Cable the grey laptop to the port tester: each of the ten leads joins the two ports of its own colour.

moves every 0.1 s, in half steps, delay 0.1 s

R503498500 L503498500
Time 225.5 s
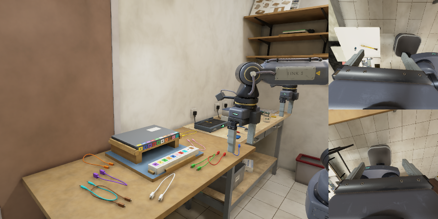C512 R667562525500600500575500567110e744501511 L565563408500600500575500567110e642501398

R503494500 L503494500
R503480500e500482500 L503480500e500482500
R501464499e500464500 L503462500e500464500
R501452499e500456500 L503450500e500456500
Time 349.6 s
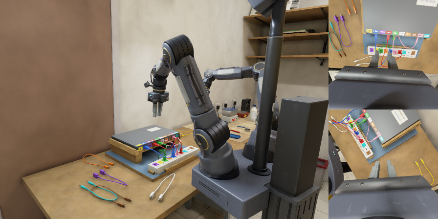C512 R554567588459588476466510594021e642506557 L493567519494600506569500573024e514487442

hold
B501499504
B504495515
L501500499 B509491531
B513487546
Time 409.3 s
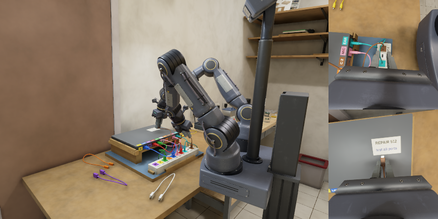C512 R493600576481597518569500572012e571502565 L539601542542579544572500431020e510498462

L498490496
L497490494
L497490494
L500490494
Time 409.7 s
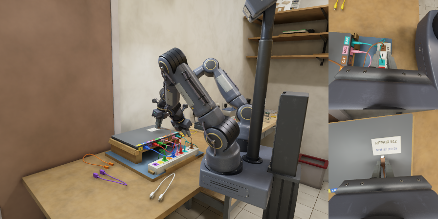C512 R493600576481597518569500572012e571502565 L538599541542579544572500431020e510497460

L498490496
L497488494
L497488494
L498490496
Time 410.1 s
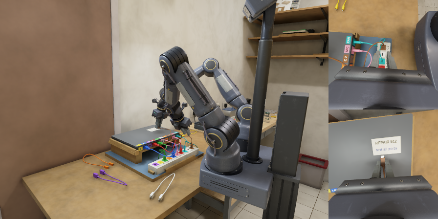C512 R493600576481597518569500572012e571502565 L537597540542579544572500431020e511496458

L498490496
L497490494
L497490494
L497488494
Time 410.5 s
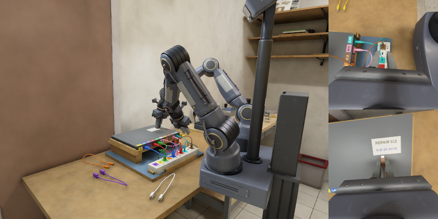C512 R493600576481597518569500572012e571502565 L536595539542579544572500431020e513494456

L497488494
L498490496
L500490494
L498490493
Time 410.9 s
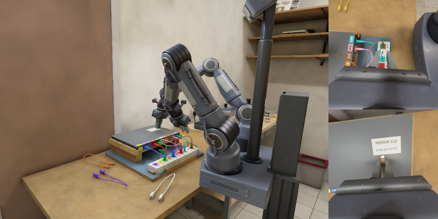C512 R493600576481597518569500572012e571502565 L535593538542579544572500431020e513494454

L497490494
L498488496
L498488496
L498492496
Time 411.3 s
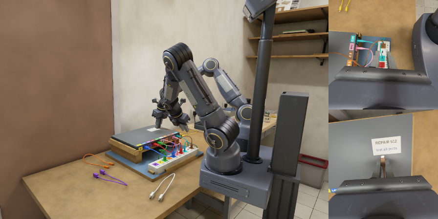C512 R493600576481597518569500572012e571502565 L534591537542579544572500431020e515493452

hold
hold
hold
L482480475490484499500
